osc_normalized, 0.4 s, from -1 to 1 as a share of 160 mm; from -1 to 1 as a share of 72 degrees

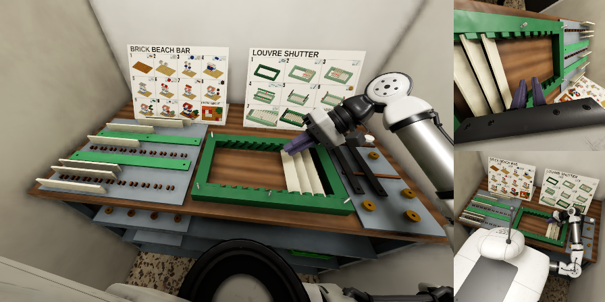R 592 -89 921, -14 65 -75, -15 73 67, 12. Base. Camera 249 18 1234, 68 16 -72, 22 -97 0

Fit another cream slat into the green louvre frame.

[0.036, 0.662, 0.055, -0.104, -0.041, 0.227, 0.67, 0.000, 0.000, 0.000]
